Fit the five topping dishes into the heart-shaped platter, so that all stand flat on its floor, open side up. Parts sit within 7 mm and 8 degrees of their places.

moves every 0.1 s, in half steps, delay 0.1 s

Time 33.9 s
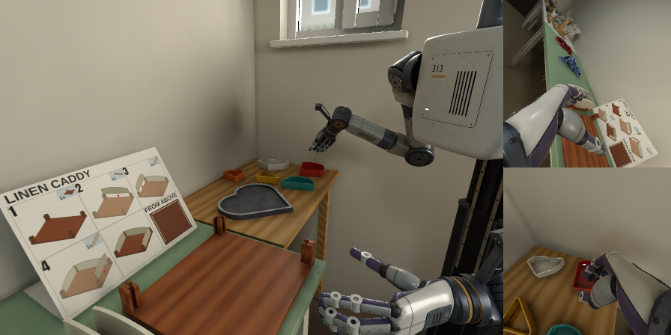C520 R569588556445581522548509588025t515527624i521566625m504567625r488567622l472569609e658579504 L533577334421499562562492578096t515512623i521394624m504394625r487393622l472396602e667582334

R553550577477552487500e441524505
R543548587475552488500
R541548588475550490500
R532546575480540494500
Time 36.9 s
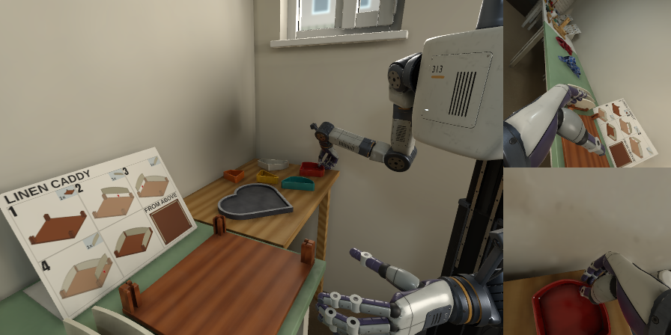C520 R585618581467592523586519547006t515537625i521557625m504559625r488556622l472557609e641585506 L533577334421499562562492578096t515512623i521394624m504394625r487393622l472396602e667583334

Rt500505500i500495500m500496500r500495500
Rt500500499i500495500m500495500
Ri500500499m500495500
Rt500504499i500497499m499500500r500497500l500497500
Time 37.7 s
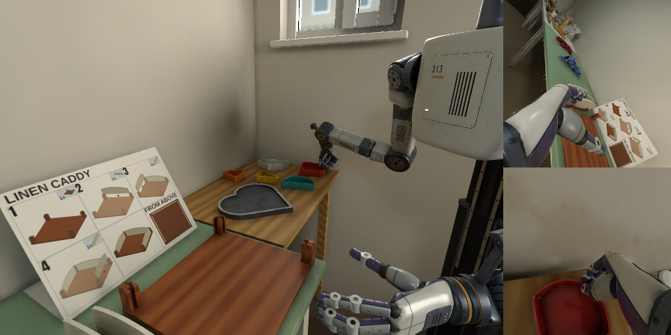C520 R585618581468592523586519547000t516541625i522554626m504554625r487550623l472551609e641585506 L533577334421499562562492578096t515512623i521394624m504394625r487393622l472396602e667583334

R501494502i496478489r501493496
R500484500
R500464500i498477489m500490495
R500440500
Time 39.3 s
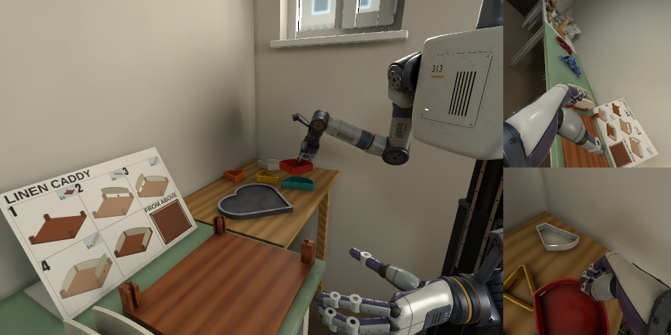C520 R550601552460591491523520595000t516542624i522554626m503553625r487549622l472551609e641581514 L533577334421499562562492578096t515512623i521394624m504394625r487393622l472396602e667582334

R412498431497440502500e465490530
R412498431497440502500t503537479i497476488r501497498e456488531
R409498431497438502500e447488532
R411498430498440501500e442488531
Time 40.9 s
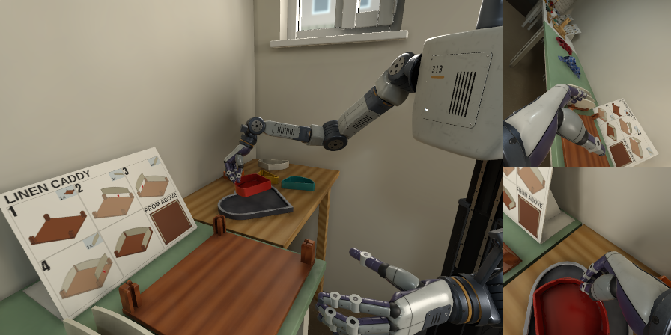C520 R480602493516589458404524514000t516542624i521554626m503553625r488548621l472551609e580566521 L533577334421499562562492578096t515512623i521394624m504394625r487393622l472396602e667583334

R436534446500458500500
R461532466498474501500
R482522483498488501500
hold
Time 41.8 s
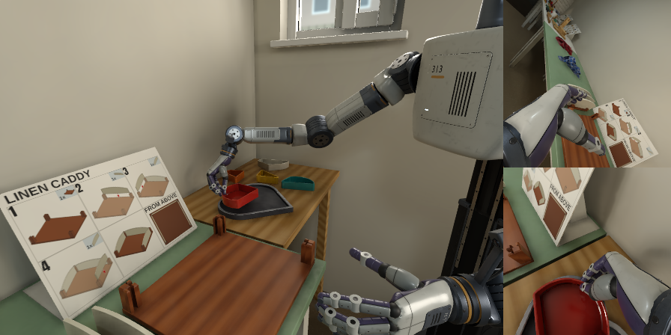C520 R469609484526589463404524488000t516542624i521554626m503553625r488548621l472551609e562559507 L533577334421499562562492578096t515512623i521394624m504394625r487393622l472396602e667582334

R503504501501498504500
R503508501500496507500
R503508501498496508500
R502510499
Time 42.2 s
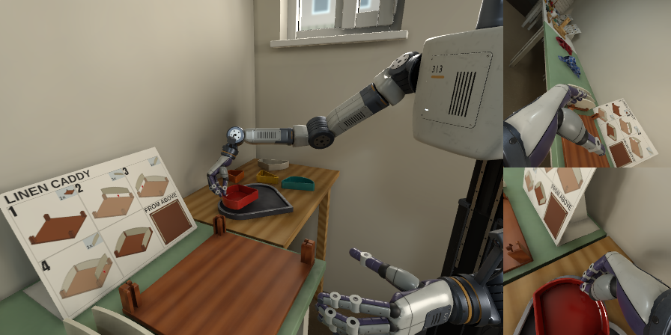C520 R469610484524590463403521487000t516542624i521554626m503553625r488548621l472551609e563560507 L533577334421499562562492578096t515512623i521394624m504394625r487393622l472396602e667582334

R502510499t502536480i498475487
R500512500
R497510499
R492506498
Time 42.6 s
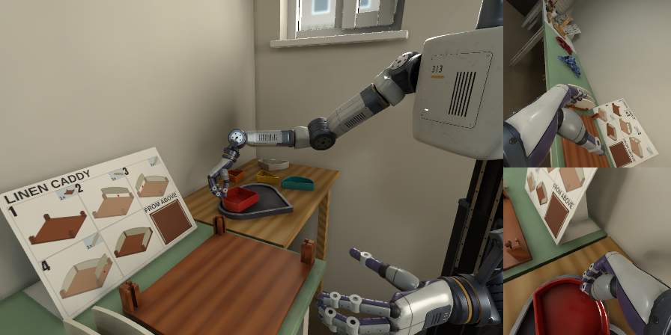C520 R469613484522590463403518486000t515542624i521554626m503553625r488548621l472551609e564562507 L533577334421499562562492578096t515512623i521394624m504394625r487393622l472396602e667582334

R489502498
R492504498
R496506498
R499510498
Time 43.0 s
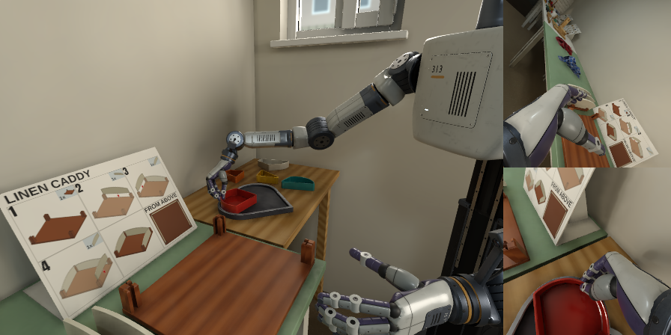C520 R467614483522590463403518486000t515541624i521554626m503553624r488548621l472551609e562560505 L533577334421499562562492578096t515512623i521394624m504394625r487393622l472396602e667583334

R500506500
hold
hold
Rt501523490i499485494m501494497r500498499
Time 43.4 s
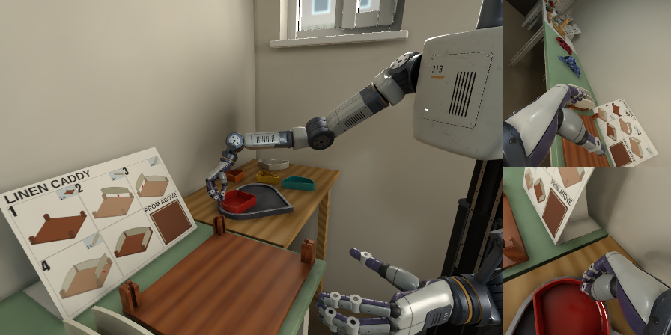C520 R467616483522590463403518486000t515541624i521554626m503553624r488548621l472551609e561560505 L533577334421499562562492578096t515512623i521394624m504394625r487393622l472396602e667582334

R500500500500498500500t500504499i500497499m500499500r500499500
Rt500498500i500502500m500502500r500502500l500502500
Rt500497500i500504500m500504500r500504500l500504500
Rt500492499i500508500m500508500r500511500l500509500
Rt500490499i500509499m500510500r500512500l500512500
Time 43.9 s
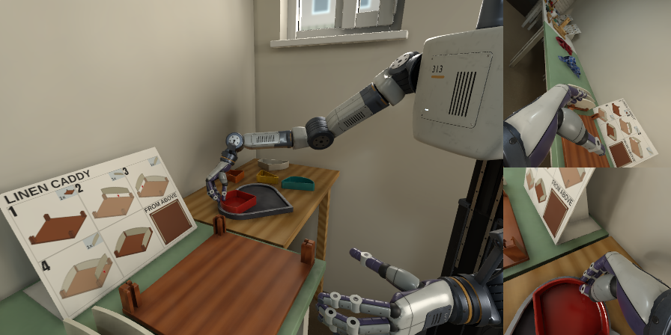C520 R467616483522590463403518485004t515538625i520557626m503556625r488550621l472553609e561560505 L533577334421499562562492578096t515512623i521394624m504394625r487393622l472396602e667582334

Rt500493499i500505499m500505500r500511500l500508500
R500500500t500497500r500512500l500507500
R500494500i500499500r500510501
R500484500m501500501r500502501
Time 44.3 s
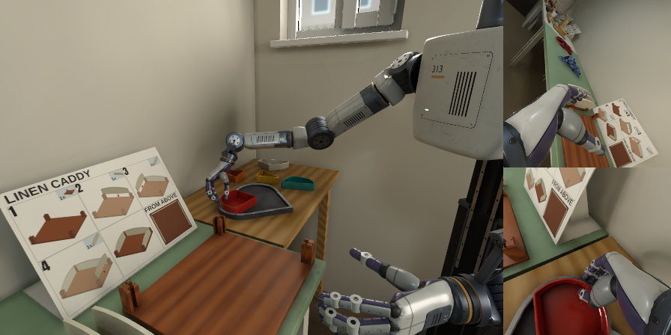C520 R467615483522590463403518485018t515530624i520564625m503563625r488564621l472564609e561560505 L533577334421499562562492578096t515512623i521394624m504394625r487393622l472396602e667582334

R502468503500502500500r500498501
R504450509500504500500r500496500
R511444524500510500500t500497500i501504500m500504500r500502500l500504500
R522456545498520501500
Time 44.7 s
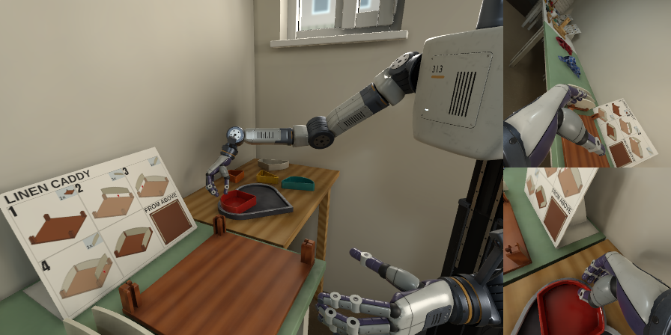C520 R468608484521590463402518487018t515530624i520563625m504563626r488564621l472566609e562560507 L533577334421499562562492578096t515512623i521394624m504394625r487393622l472396602e667582334

R535474568498528501500
R543490587498536504500i500501500
R545496595498540504500
R549500597498542504500
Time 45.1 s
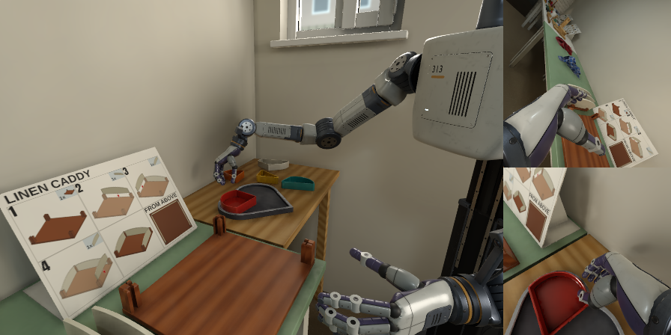C520 R474603498511590459402516507024t515527624i521567625m504567625r488567622l472570609e572563517 L533577334421499562562492578096t515512623i521394624m504394625r487393622l472396602e667582334

R547500594499540503500
R548502595499540503500
R548500595499540503500
R548500595499542503500
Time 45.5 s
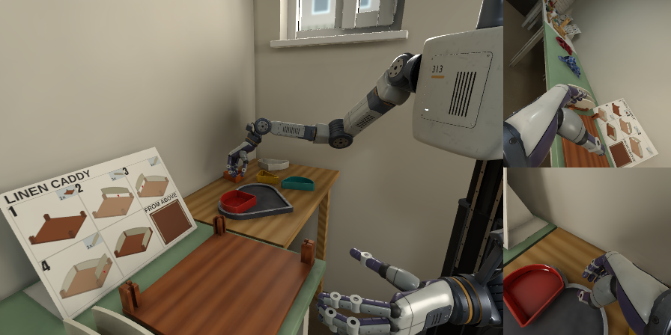C520 R483603517497590457407514534025t515527624i521567625m504567625r488567622l472570609e588566527 L533577334421499562562492578096t515512623i521394624m504394625r487393622l472396602e667582334

R548500595499542503500
R547502594499540503500
R547500594501540502500
R546500592502540503500
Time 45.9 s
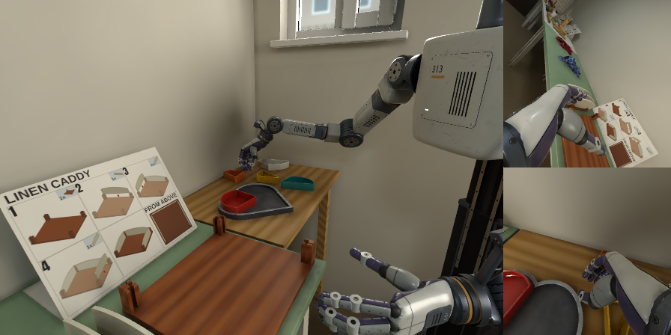C520 R492603536483590459420512559025t515527624i521567625m504567625r488567622l472570609e601567533 L533577334421499562562492578096t515512623i521394624m504394625r487393622l472396602e667582334

R547500594502542503500
R549502592502542503500
R547502594502542503500
R546502592502540503500
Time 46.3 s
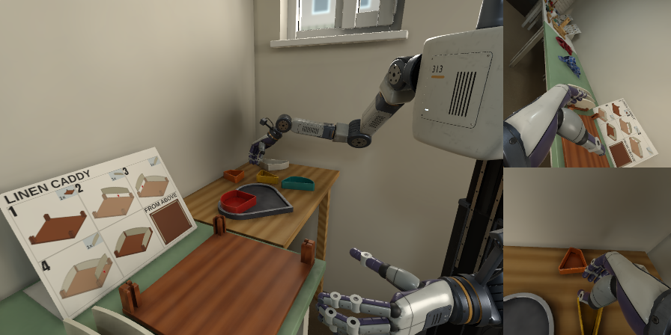C520 R501603555470590467440509579025t515527624i521567625m504567625r488567622l472570609e611568534 L533577334421499562562492578096t515512623i521394624m504394625r487393622l472396602e667582334

R546500592501540502500
R546500592503542501500
R546502592504542502500
R546502592504542502500
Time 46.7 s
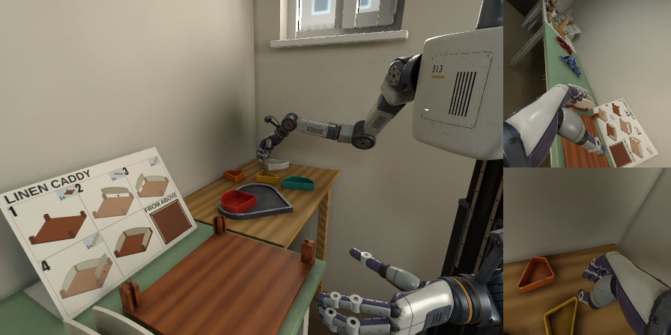C520 R510603574461589478464508593025t515527624i521567625m504567625r488567622l472570609e616569534 L533577334421499562562492578096t515512623i521394624m504394625r487393622l472396602e667582334

R545500590504540502500
R546500592504542502500
R544500588504540502500
R542500585503538501500e490492507
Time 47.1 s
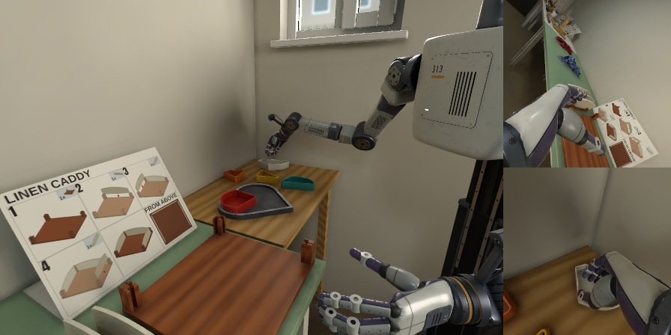C520 R519603592455589492492505600025t515527624i521567625m504567625r488567622l472570609e617570533 L533577334421499562562492578096t515512623i521394624m504394625r487393622l472396602e667582334

R533502569503532501500e488492508
R523510550503522501500
R512518526503512501500
R505518511502506499500
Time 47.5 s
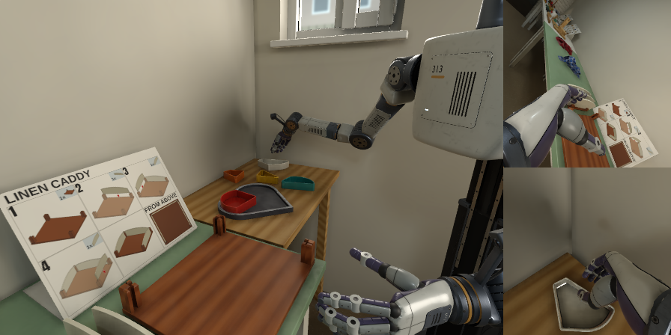C520 R525604605453588502510504599025t515527624i521567625m504567625r488567622l472570609e615569534 L533577334421499562562492578096t515512623i521394624m504394625r487393622l472396602e667582334

R501516502
hold
hold
hold
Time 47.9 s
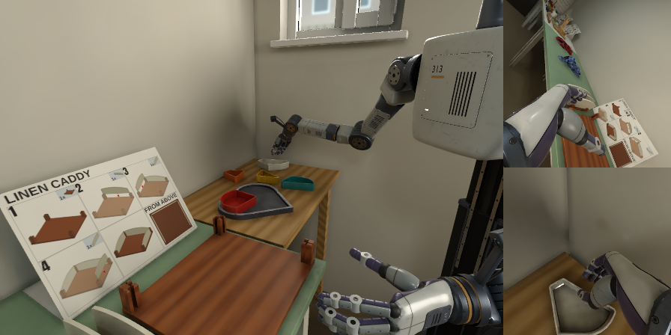C520 R525607606454589503512503599025t515527624i521567625m504567625r488567622l472570609e614570533 L533577334421499562562492578096t515512623i521394624m504394625r487393622l472396602e667583334

R497514499
R497528499
R497544499499498503500
R497550499
R500546500
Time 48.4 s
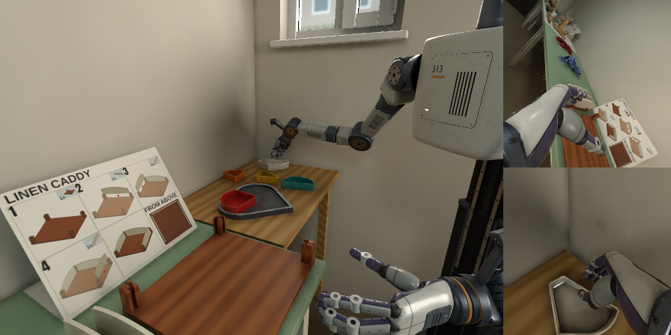C520 R525611606453588502512503599025t515527624i521567625m504567625r488567622l472570609e613571532 L533577334421499562562492578096t515512623i521394624m504394625r487393622l472396602e667582334

R500534500
R500518500
hold
hold
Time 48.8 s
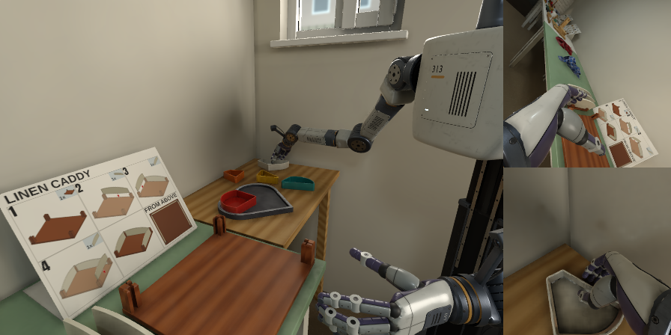C520 R525619606453588502511504599025t515527624i521567625m504567625r488567622l472570609e612572530 L533577334421499562562492578096t515512623i521394624m504394625r487393622l472396602e667583334

hold
Rt500504500i500496500m500495500r500495500l501494500
hold
Rt500504500i500496500m500494500r500495500l500494500
Rt500504500i500496500m500494500r500495500l500494500
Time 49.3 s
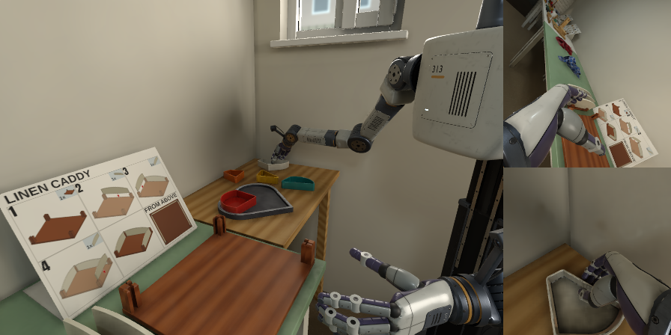C520 R525619606453588502511504599018t515531624i521563625m504563626r488563622l473564609e612572530 L533577334421499562562492578096t515512623i521394624m504394625r487393622l472396602e667582334

Ri500496500m500494500r500495500l500495500
Rt500504500i500496500m500494500r500495500l500494500
Rt499504500i500496500m500494499r500495500l500494500
Rt499504500i500496500m500494499r500495500l500494500
